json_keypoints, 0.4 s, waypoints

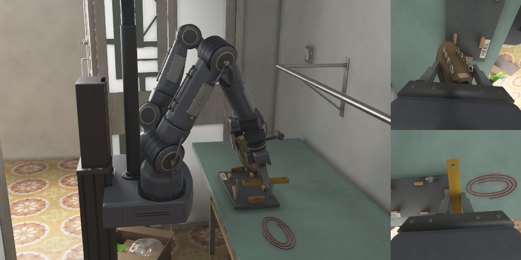R 429 -103 911, 27 0 -96, 0 -100 0, 26. L 438 216 929, 12 3 -99, -99 -1 -12, 82. Base. Camera -23 -1471 1535, 14 94 -30, 99 -15 0
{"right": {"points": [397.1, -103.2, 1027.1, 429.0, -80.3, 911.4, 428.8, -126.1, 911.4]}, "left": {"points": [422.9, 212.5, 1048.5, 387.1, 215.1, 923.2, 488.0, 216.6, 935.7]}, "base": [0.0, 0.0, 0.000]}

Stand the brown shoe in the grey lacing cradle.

{"right": {"points": [379.7, -110.5, 1026.1, 411.3, -92.3, 910.3, 411.2, -129.1, 910.3]}, "left": {"points": [416.9, 118.4, 1025.7, 374.6, 118.0, 905.5, 460.2, 117.5, 905.9]}, "base": [-0.6, 0.0, 0.000]}
